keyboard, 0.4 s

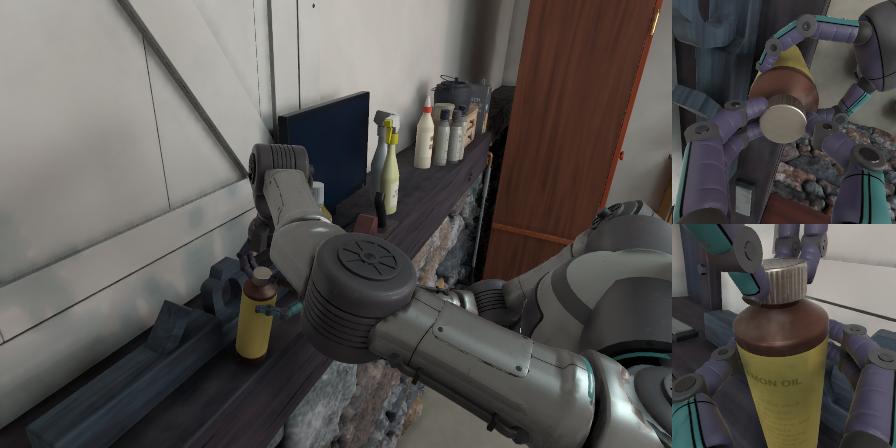R -106 373 557, -97 -12 -19, -16 -22 96, 43, tips 0 -28 96, 8 27 96, -8 26 96. L -101 332 549, -20 96 19, 92 25 -31, 19, tips 0 16 95, 8 -14 96, -8 -14 96. Camera 509, 0 42 91, 100 -1 0

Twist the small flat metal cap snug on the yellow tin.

R> x15 L> f1 k1 e4 j1 x16 thumb 0 -1 -1 index 0 -1 1 middle 0 1 -1
